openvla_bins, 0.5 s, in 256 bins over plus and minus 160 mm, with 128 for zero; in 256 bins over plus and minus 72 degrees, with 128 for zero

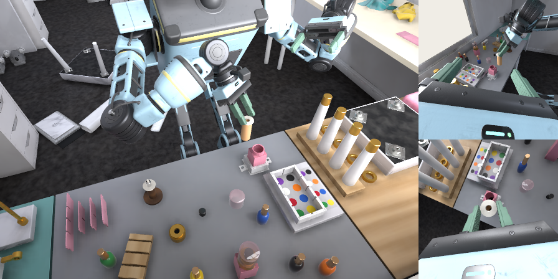R 112 -69 778, 48 80 37, -60 61 -52, 36. L 312 -277 789, -58 76 -30, -68 -24 69, 110. Base. Camera 737, -2 -66 -75

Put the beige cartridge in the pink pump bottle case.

155 148 118 128 128 128 58 128 128 128 128 128 128 255 128 128 128
